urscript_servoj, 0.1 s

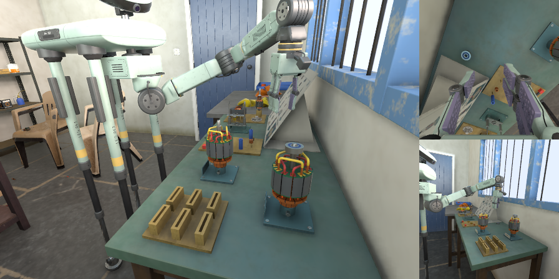R joints -36 111 76 78 72 111 7, 761 -45 193, -4 5 -100, -81 -59 0, 48. Torso joints 584. Base. Camera 822 -716 341, -40 84 -37, 91 41 -5
servoj([-0.6336, 1.9385, 1.3239, 1.3563, 1.2503, 1.9365, 0.1184])
rq_move(153)
set_torso([0.584])
set_base([0.000, 0.000, 0.0000])

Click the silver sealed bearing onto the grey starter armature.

servoj([-0.6305, 1.8870, 1.3688, 1.2986, 1.3421, 1.9135, 0.4019])
